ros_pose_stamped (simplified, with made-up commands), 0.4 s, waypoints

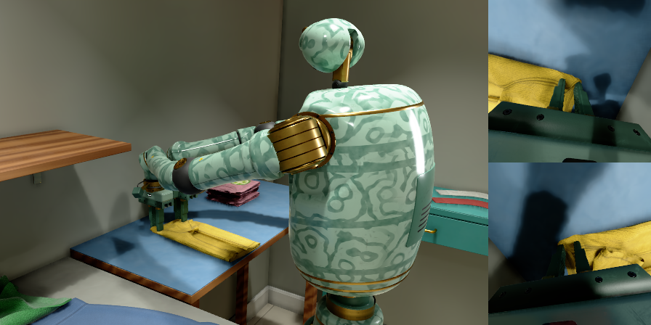R 593 -28 16, -3 0 -100, -99 11 3, 17. L 604 76 15, -4 0 -100, 99 -12 -4, 17. Base. Camera -297 1060 566, 50 -83 -25, -85 -52 4
right_pose: {position: {x: 0.5925, y: -0.0284, z: 0.0160}, orientation: {x: 0.667, y: -0.745, z: -0.011, w: 0.012}}
right_gripper: {position: 0.0174}
left_pose: {position: {x: 0.6037, y: 0.0757, z: 0.0155}, orientation: {x: -0.748, y: -0.663, z: 0.014, w: 0.014}}
left_gripper: {position: 0.0174}
base: {forward: 0.0000, left: 0.0000, turn_left: 0.000}

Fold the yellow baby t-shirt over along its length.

right_pose: {position: {x: 0.5875, y: -0.0279, z: 0.0129}, orientation: {x: 0.667, y: -0.745, z: -0.011, w: 0.013}}
right_gripper: {position: 0.0103}
left_pose: {position: {x: 0.5996, y: 0.0763, z: 0.0123}, orientation: {x: -0.748, y: -0.663, z: 0.018, w: 0.015}}
left_gripper: {position: 0.0097}
base: {forward: 0.0001, left: 0.0000, turn_left: 0.000}
